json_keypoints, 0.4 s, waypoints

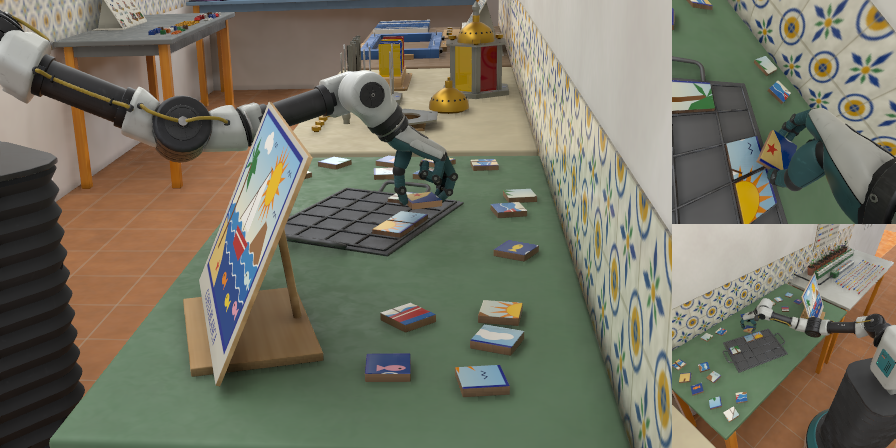R 576 -640 866, 0 0 -100, 84 -54 0, 51, tips 15 13 124, 24 79 126, 7 79 125, -10 42 56, -22 41 51. Base. Camera -696 -1646 1341, 69 66 -31, 68 -73 -4
{"arm": {"points": [575.7, -640.1, 985.8, 545.7, -621.2, 865.8, 605.7, -659.7, 865.9], "thumb": [15.1, 13.2, 124.5], "index": [24.0, 79.4, 125.5], "middle": [6.8, 79.5, 125.4], "ring": [-10.0, 42.2, 56.3], "little": [-21.6, 41.3, 51.1]}, "base": [0.0, 0.0, 0.000]}

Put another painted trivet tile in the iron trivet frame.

{"arm": {"points": [577.9, -624.3, 986.1, 554.7, -608.0, 866.1, 600.8, -641.1, 866.1], "thumb": [17.1, 27.2, 122.5], "index": [22.8, 72.6, 125.3], "middle": [6.5, 72.4, 124.2], "ring": [-10.0, 43.2, 55.3], "little": [-21.6, 42.3, 51.1]}, "base": [-0.1, -0.1, 0.000]}
